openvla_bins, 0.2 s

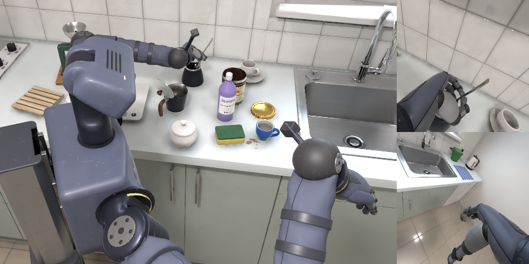R 269 152 786, -3 73 68, 93 -23 29, 96, tips 15 -12 123, 21 106 124, 4 106 125, -13 107 122, -28 104 102. L 20 -299 1545, 70 14 70, 50 60 -62, 0, tips 19 -37 107, 19 -53 108, 6 -45 62, -10 -43 56, -22 -42 51. Base. Camera 948, 3 -73 -68

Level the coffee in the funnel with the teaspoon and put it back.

128 128 128 128 128 128 255 128 128 128 128 128 128 128 128 128 128 128 128 128 128 128 129 131 123 128 128 128 0 128 128 128 128 128 128 128 128 128 128 128 128 128 128 128 128 128 128
